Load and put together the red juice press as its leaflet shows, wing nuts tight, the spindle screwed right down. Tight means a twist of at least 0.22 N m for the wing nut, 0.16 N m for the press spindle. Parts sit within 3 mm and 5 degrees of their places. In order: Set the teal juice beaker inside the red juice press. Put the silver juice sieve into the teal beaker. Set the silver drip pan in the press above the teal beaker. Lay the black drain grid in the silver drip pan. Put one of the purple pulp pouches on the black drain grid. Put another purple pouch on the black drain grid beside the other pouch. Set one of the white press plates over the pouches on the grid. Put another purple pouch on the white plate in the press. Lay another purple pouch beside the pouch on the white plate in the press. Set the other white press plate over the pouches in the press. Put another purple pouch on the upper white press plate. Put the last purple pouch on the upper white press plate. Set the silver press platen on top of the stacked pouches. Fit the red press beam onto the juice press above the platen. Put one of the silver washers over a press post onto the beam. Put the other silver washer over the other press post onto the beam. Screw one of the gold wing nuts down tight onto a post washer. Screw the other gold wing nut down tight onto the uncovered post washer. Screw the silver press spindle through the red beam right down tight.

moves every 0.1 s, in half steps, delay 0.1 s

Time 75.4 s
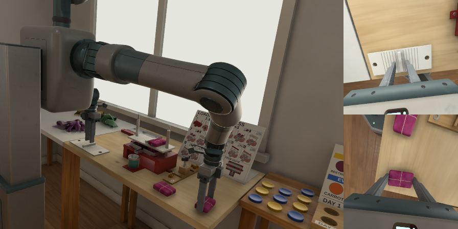C513 R548635454500600500554500584084e529516388 L397630571500600500578500437035e338545628

R481416573
R474426599500504500500
R471438619e551502577
R468448628e559498595
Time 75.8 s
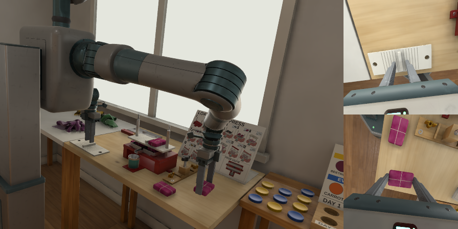C513 R546623463500600500555500583084e531516390 L397630571500600500578500437035e338545628

R467452630500502500500e561494611
R465456632501504498500e558490619
R467458633e552494624
R467460633e548492628
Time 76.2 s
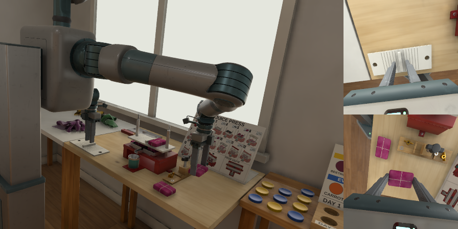C513 R541615485500600499557500582084e540515406 L397630571500600500578500437035e338545628

R464462633500502500500e542492634
R464462633502502501500e534490639
R460464633502504501500e527488639
R457464631
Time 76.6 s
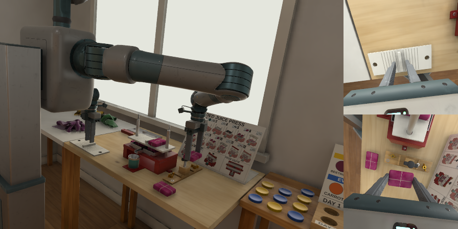C513 R536609507500600499558500582084e547514428 L397630571500600500578500437035e338545628

R450464629
R444464625501502498500
R429466618
R417468611500504500500e490488637
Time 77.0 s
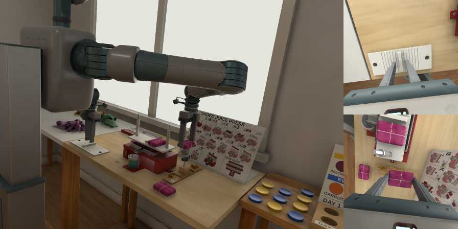C513 R529603528500600500559500581084e550512450 L397630571500600500578500437035e338545628

R399474595e484490631
R386480578e480494619
R372490555503502499500e475498612
R365496536
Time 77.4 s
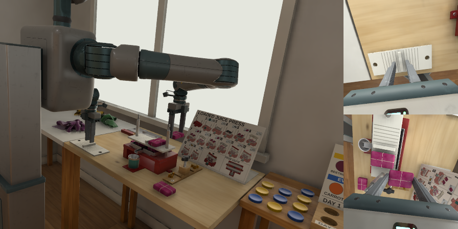C513 R514599545500600499561501579084e548510471 L397630571500600500578500437035e338545628

R360500521502502501500
R360504510
R371506503499502502500
R391508498
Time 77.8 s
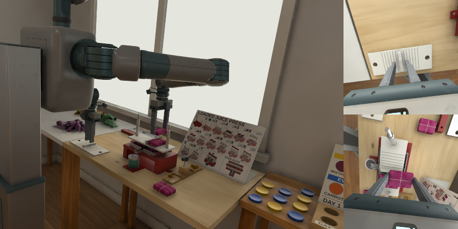C513 R492599551501600500562500579084e544511488 L397630571500600500578500437035e338545628

R425516496500502500500
R458524495502502501500
R483522497
R495512497
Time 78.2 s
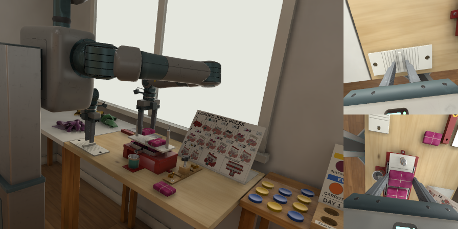C513 R477602551501600500562500578084e540514498 L397630571500600500578500437035e338545628

hold
hold
hold
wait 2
R502498497
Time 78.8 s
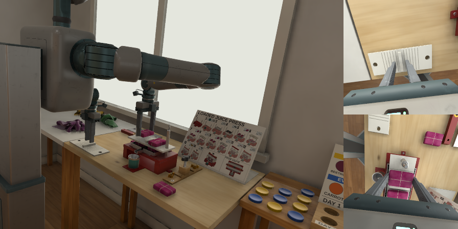C513 R477604551500600500563500578084e540516498 L397630571500600500578500437035e338545628

Re500496500
hold
hold
hold
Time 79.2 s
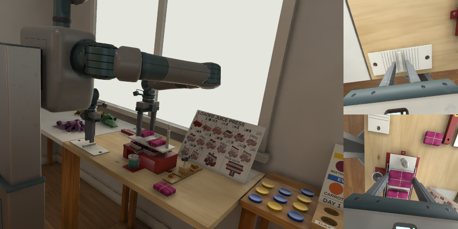C513 R477604551500600500563500578084e540515498 L397630571500600500578500437035e338545628

R499510497 L499512497
R499522497 L499524497500502500500
R498530496 L499534497
R499528497 L499534497
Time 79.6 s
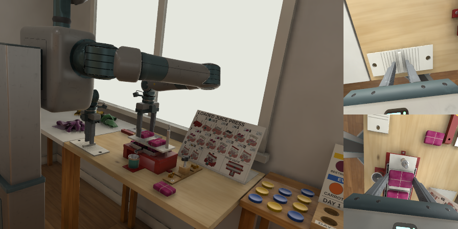C513 R477606551500600500563500578084e540516498 L397632571500600500578500437035e338546628

R499520497 L499524497500500500500
R498508499500500500500
hold
R499500497500500500510 L499500497500500500466
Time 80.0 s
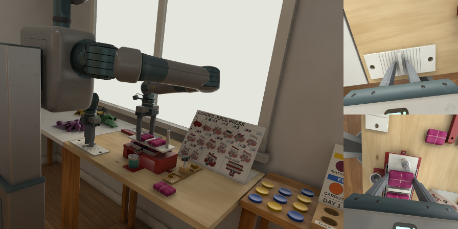C513 R477609551500600500563500578084e539519498 L397636571500600500577500437035e337548627

R499500497500500500509
hold
R499498497
hold
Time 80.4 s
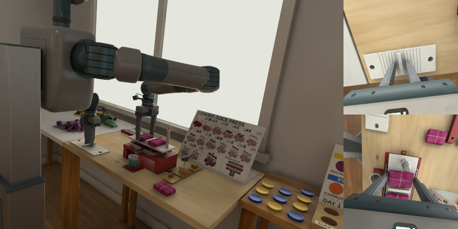C513 R477609551500600500563500578093e539519498 L397637571500600500577500437035e337548627

hold
hold
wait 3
R499478497
R499460497 L499494497
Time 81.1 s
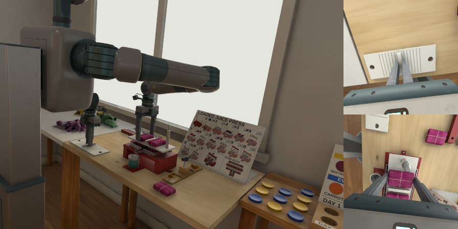C513 R477609551500600500563500578093e539519498 L397637571500600500577500437012e337548627

R499454497500496500500 L499478497
R501462494500490500500e501470498 L501460498
R506468478500478500500 L510448504
R513466463500466500500 L522444506
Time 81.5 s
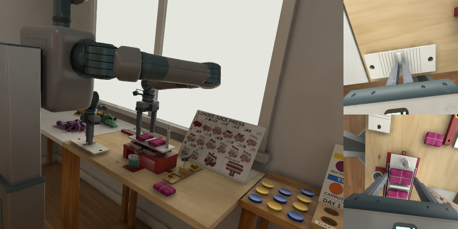C513 R477603550500600500560500580093e540515498 L397633571500600500577500437012e337547627

R522460441500458500500 L546430510e546454521
R529454426500452500500 L568412512e568444523
R537454414500452500500 L584400505e590436523
R540456409500450500509 L594394492
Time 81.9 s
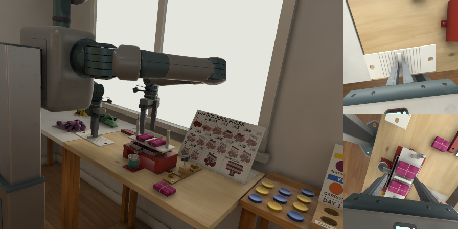C513 R481596541500600500540500592093e543510490 L405621573500600500577500437012e343540630

R540468412498450499500 L595398472
R540480417497450501500 L595402453
R541496422497452501500e520490404 L591408436
R544510426498452499500 L588412427
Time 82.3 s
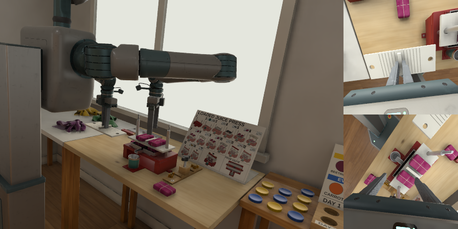C513 R487591527500600500512500599102e548506474 L420605568500600500578500437012e362531632

R548520426500452500500 L586414422
R552530424500450500500 L587416420
R558538414500450500500 L589412425
R562546404498450499500 L592410435
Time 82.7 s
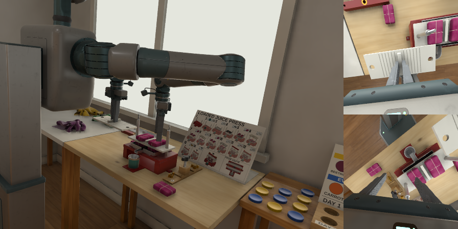C513 R496595515500600500484500599102e550506456 L435591556500600500577501437012e386523627

R560554396498452499500 L598410448e601432454
R553562392498452499500e481528356 L604414458
R540572390501450498500e472530367 L614424472
R528580395501450498500 L621436479
